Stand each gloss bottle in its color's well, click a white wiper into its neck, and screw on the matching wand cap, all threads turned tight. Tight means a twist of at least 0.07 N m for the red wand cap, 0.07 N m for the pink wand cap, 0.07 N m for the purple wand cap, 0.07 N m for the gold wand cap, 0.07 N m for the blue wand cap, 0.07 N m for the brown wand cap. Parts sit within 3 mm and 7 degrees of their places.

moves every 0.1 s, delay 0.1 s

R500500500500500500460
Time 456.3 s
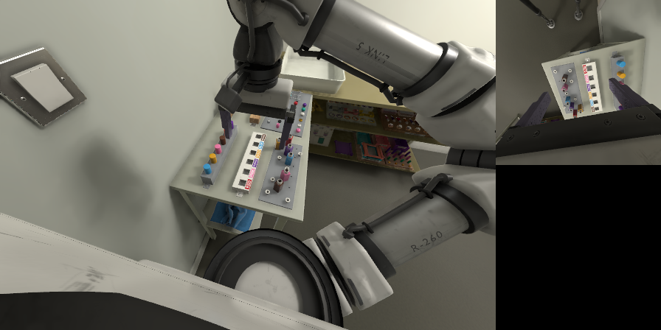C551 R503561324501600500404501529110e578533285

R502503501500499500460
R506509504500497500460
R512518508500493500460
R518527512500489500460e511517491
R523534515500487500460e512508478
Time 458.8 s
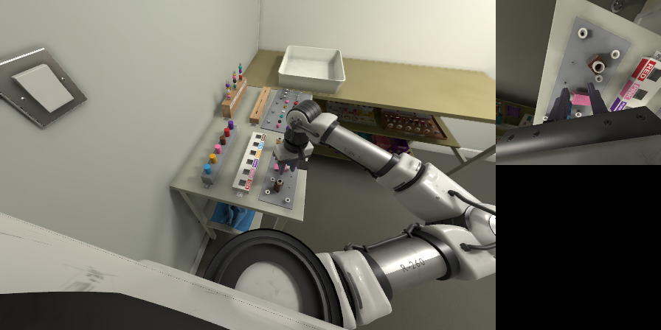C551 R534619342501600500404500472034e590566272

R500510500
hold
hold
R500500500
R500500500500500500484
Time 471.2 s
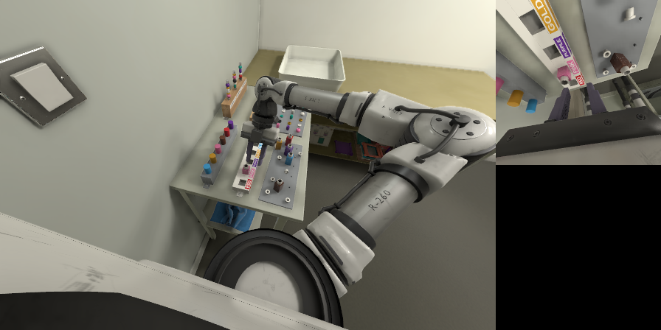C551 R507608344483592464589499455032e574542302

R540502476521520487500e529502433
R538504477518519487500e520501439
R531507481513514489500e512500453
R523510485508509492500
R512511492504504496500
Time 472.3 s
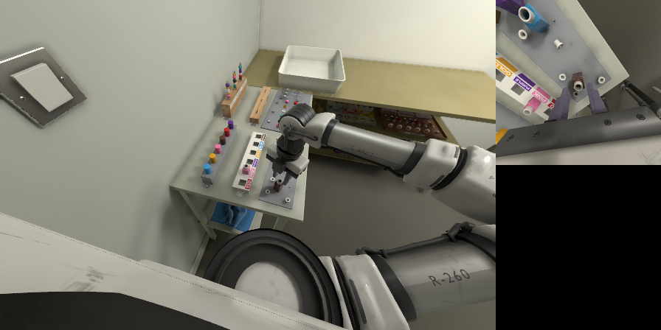C551 R527613331500600499570500428032e587542265

R500514500500502500500
R500519500
R500520500
R500516500
R500509500
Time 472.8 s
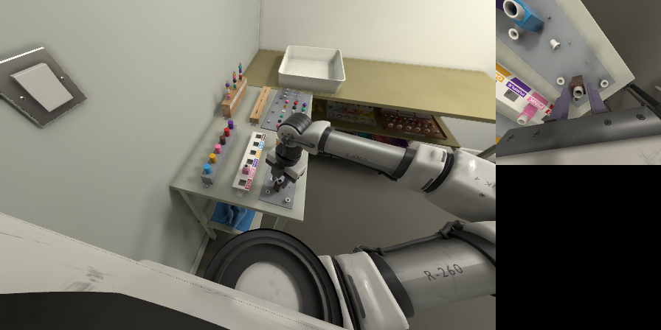C551 R527620331500600499568500427032e588545267

hold
hold
R500500500500500500486
hold
hold
hold
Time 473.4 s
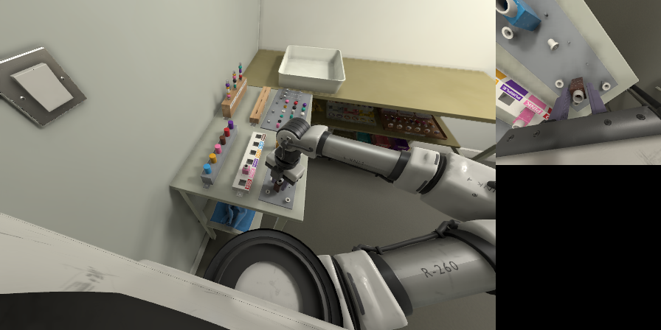C551 R527622331500600499569500427029e588546267

hold
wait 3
R500493501
R499485504500499500500
R497479516500496499500
R493479529500492500500
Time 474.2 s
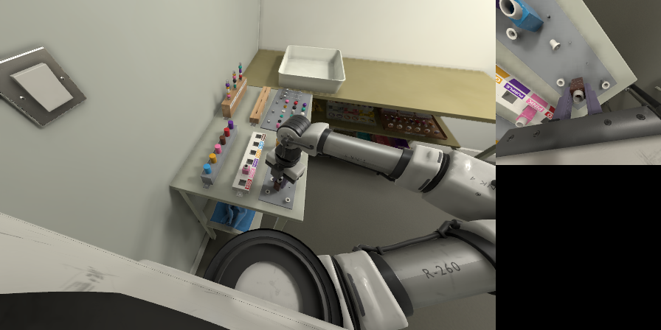C551 R526619331500600500569500427024e587545267

R490484542500490500500
R489491549500489500500
R488494551501488500500
R488495552501488500500
R488495552501488500500
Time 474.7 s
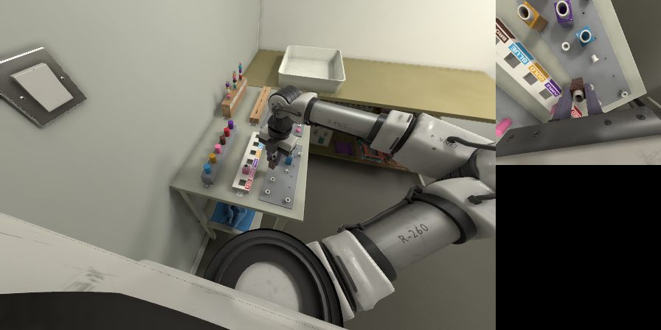C551 R522612352500600499580499440024e582543286

R488496552501488500500
R488496552501488500500
R488496551501488500500
R489497550501489500500
R490500546501490499500
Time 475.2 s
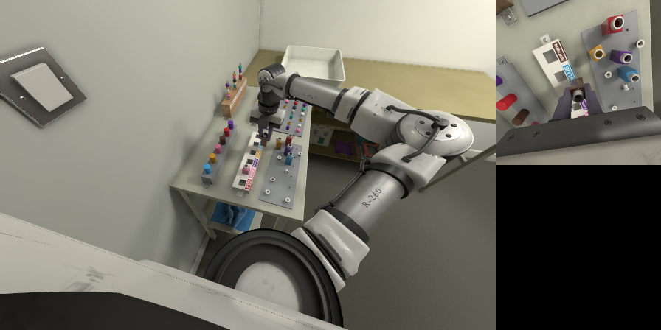C551 R517610379500600500591499459024e571547308

R492506537501492499500
R494512527501494500500
R497515515
R499513506
hold
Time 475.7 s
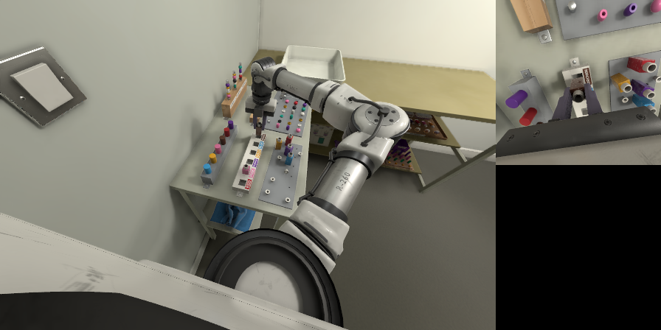C551 R514614396501600500596499471024e561551320

R500502499
hold
hold
R501502500
R501505500
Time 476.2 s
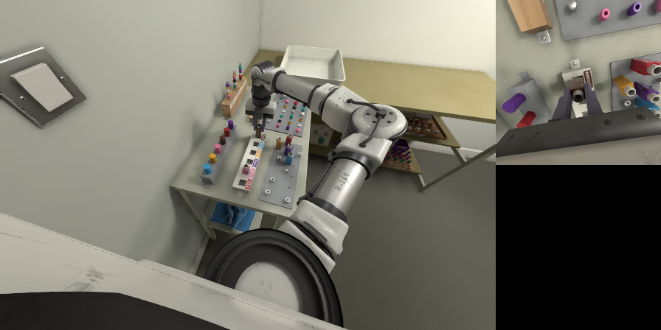C551 R514615396501600501596499471024e562552320

R500507500
R500508500
R500510500
R500511500
R500510500
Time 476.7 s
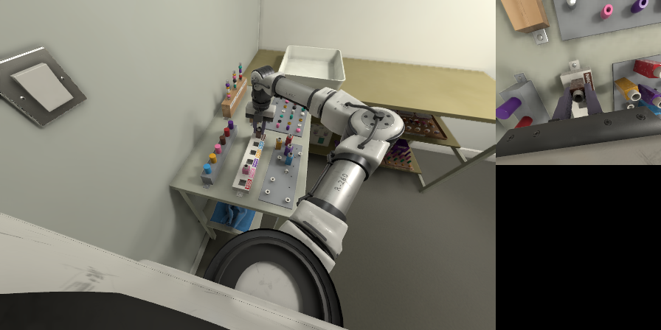C551 R514620396501600501596500471024e562554320

R500508500
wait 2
R500500500
hold
R500500500499500500510
R500500500499500500509
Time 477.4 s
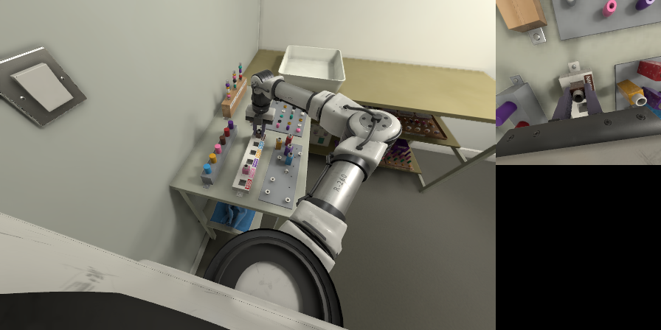C551 R514622396501600501596499471024e562555321

hold
hold
hold
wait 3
R500494500e501500499
R501487500e501496498
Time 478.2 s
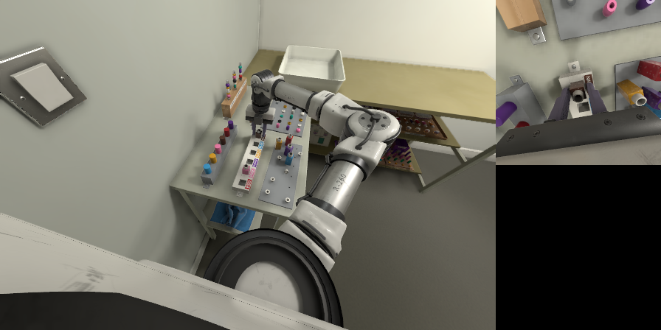C551 R514622396501600500596499471033e562555321

R504476498500498500500e502490496
R508469495500496500500e505486492
R520472487500493500500
R532482480500491500500
R538492476500489500500
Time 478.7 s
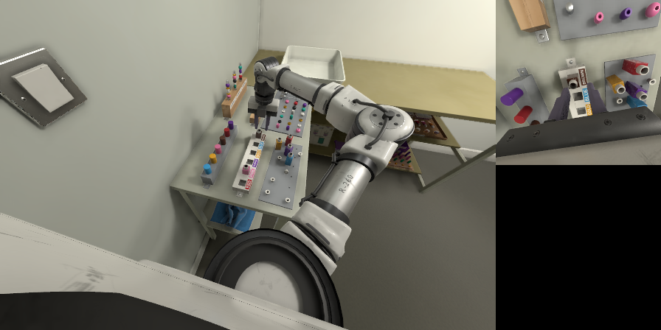C551 R518611394501600500597499476033e565551317

R536496477500489500500
R529503482500492500500
R521509487500495500500
R511512494
R503510498
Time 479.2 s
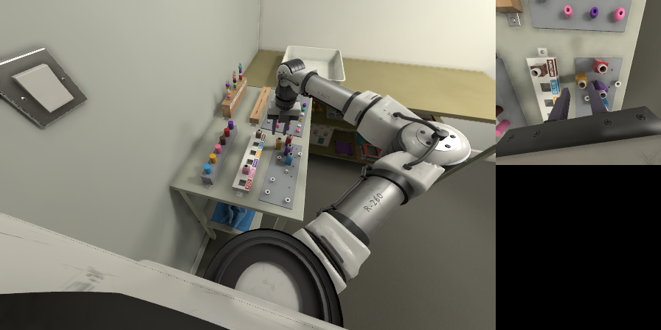C551 R533610383501600500600499492033e575551304

R500506500
hold
hold
hold
R500507500500498499500
R500514500500497499500
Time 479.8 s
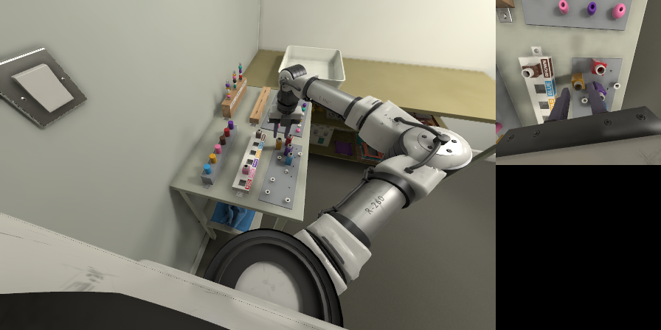C551 R534613383501600500600499492033e576552303

R500520500
R500521500500499500500
R500516500
R499508500
hold
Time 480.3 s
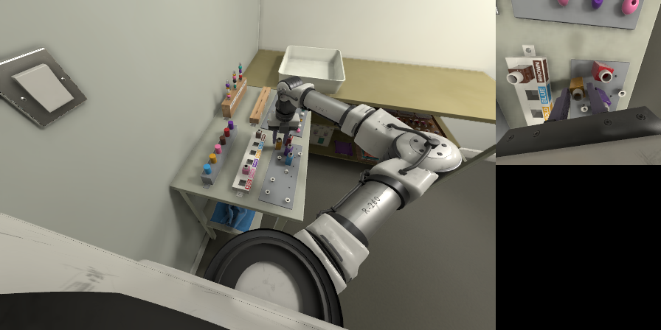C551 R534622383502600500600498495033e576556304

R500501500
R500501500500500500486
hold
hold
hold
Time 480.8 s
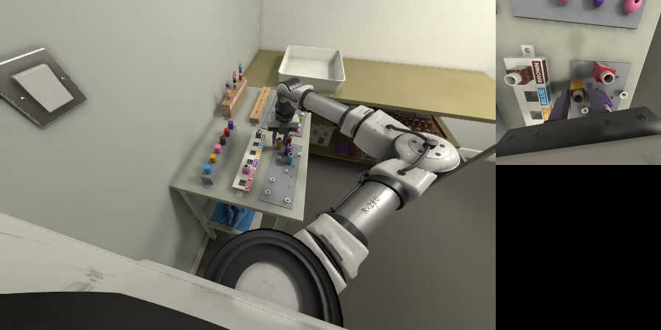C551 R534623383502600500600498495033e576556304

hold
hold
hold
R500499500500500500494
hold
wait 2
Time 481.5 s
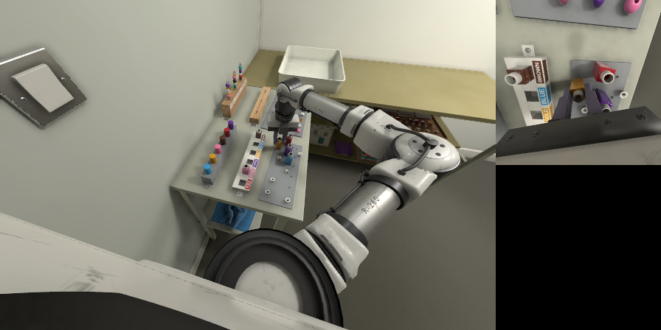C551 R534622383501600500600499495024e576556304

R497494499
R492487496500502500500
R477483491500506500500
R464482485500510500500
R454484482500513500500
R453487481499514501500
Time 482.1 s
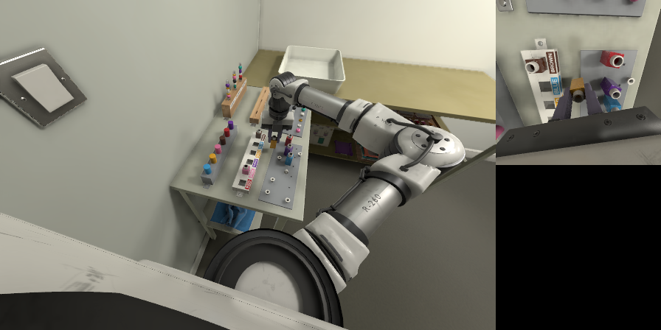C551 R525616379502600500599498488024e575552305

R458493483499511501500
R467499486500507500500
R480506492500504500500
R492509497
R499507500
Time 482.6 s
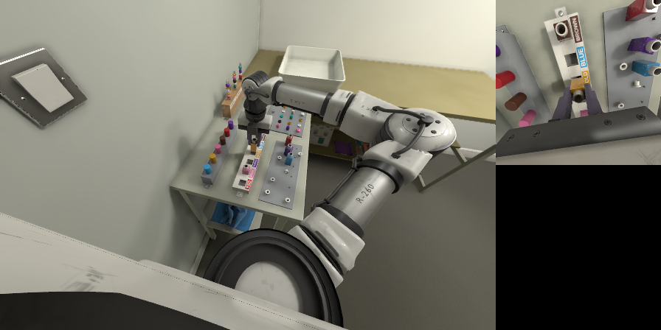C551 R507614372502600500596499471024e570548310

R500503500
hold
hold
R500502500
R500504500
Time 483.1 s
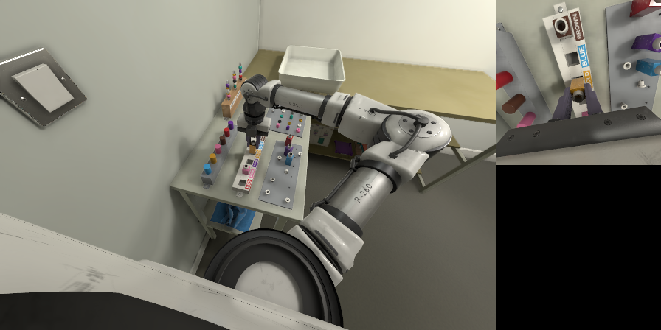C551 R506616372501600500596499471024e570549310

R500506500
R500508500
R500511500
R500512500
R500510500
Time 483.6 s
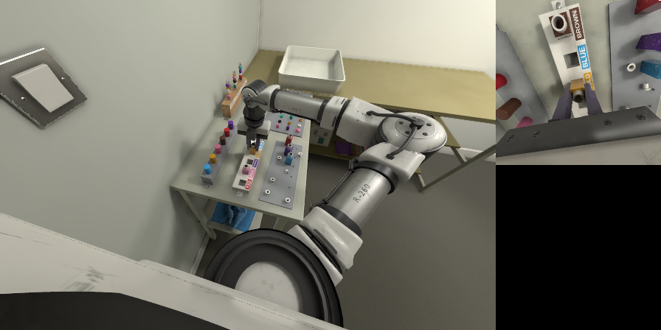C551 R506620372501600500596499471024e570550310

R500507500
R500504500
hold
hold
R500500500500500500510
R500500500500500500509
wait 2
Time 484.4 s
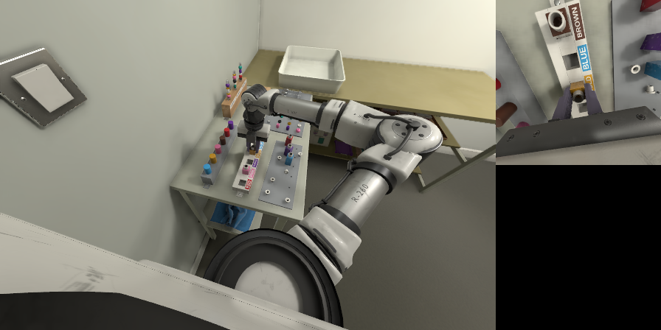C551 R506623372501600500596499471024e570552311

hold
hold
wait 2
R500494500
R501486500
R505474500500502500500e503490493
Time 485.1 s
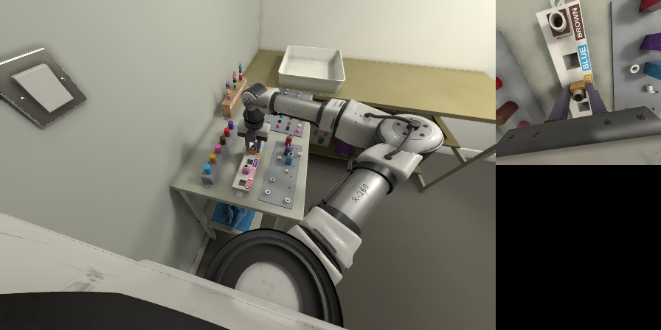C551 R506621372501600500596499471033e570551311

R512467500500506500500e505488489
R527471501500510500500
R541481502500514500500
R548491502500516500500
R550497502500516500500
